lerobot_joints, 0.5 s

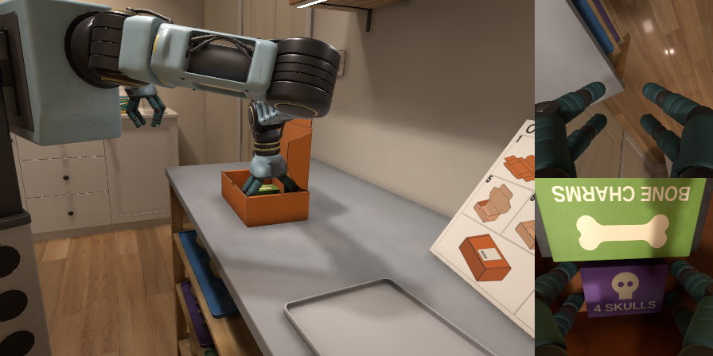R joints 78 66 -99 121 69 -75 86, 403 -250 23, 8 -4 -100, 89 -45 9, 86, tips 18 -51 131, 19 51 131, -19 51 131, -19 -50 131. L joints 64 75 -56 131 84 -96 -2, 390 270 171, 14 0 -99, -57 82 -8, 34, tips 18 25 131, 19 -25 131, -19 -26 131, -19 25 131. Torso joints 692. Base. Camera -215 -790 335, 72 64 -28, 67 -74 3
{"right_j1.pos": 77.5, "right_j2.pos": 65.8, "right_j3.pos": -98.8, "right_j4.pos": 121.2, "right_j5.pos": 69.4, "right_j6.pos": -75.0, "right_j7.pos": 85.6, "right_grip.pos": 77, "right_thumb_x.pos": 18.4, "right_thumb_y.pos": -51.3, "right_thumb_z.pos": 130.7, "right_index_x.pos": 18.6, "right_index_y.pos": 51.1, "right_index_z.pos": 131.0, "right_middle_x.pos": -18.6, "right_middle_y.pos": 51.1, "right_middle_z.pos": 131.2, "right_ring_x.pos": -18.6, "right_ring_y.pos": -50.4, "right_ring_z.pos": 131.0, "left_j1.pos": 63.5, "left_j2.pos": 75.2, "left_j3.pos": -55.7, "left_j4.pos": 131.4, "left_j5.pos": 84.1, "left_j6.pos": -96.0, "left_j7.pos": -1.6, "left_grip.pos": 31, "left_thumb_x.pos": 18.2, "left_thumb_y.pos": 25.1, "left_thumb_z.pos": 131.0, "left_index_x.pos": 18.6, "left_index_y.pos": -25.4, "left_index_z.pos": 131.2, "left_middle_x.pos": -18.6, "left_middle_y.pos": -25.6, "left_middle_z.pos": 131.2, "left_ring_x.pos": -18.6, "left_ring_y.pos": 25.3, "left_ring_z.pos": 131.2, "t1.pos": 691.9, "forward.pos": 0.0, "left.pos": 0.0, "turn_left.pos": 0.0}

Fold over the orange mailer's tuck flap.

{"right_j1.pos": 82.9, "right_j2.pos": 67.0, "right_j3.pos": -93.4, "right_j4.pos": 124.5, "right_j5.pos": 76.8, "right_j6.pos": -82.8, "right_j7.pos": 85.3, "right_grip.pos": 76, "right_thumb_x.pos": 18.4, "right_thumb_y.pos": -50.7, "right_thumb_z.pos": 130.8, "right_index_x.pos": 18.6, "right_index_y.pos": 50.4, "right_index_z.pos": 131.0, "right_middle_x.pos": -18.6, "right_middle_y.pos": 50.4, "right_middle_z.pos": 131.2, "right_ring_x.pos": -18.6, "right_ring_y.pos": -50.8, "right_ring_z.pos": 130.9, "left_j1.pos": 63.5, "left_j2.pos": 75.2, "left_j3.pos": -55.7, "left_j4.pos": 131.4, "left_j5.pos": 84.1, "left_j6.pos": -96.0, "left_j7.pos": -1.6, "left_grip.pos": 31, "left_thumb_x.pos": 18.2, "left_thumb_y.pos": 26.0, "left_thumb_z.pos": 131.3, "left_index_x.pos": 18.6, "left_index_y.pos": -25.0, "left_index_z.pos": 130.8, "left_middle_x.pos": -18.6, "left_middle_y.pos": -25.3, "left_middle_z.pos": 130.7, "left_ring_x.pos": -18.6, "left_ring_y.pos": 25.2, "left_ring_z.pos": 130.7, "t1.pos": 692.0, "forward.pos": 0.0, "left.pos": 0.0, "turn_left.pos": 0.0}
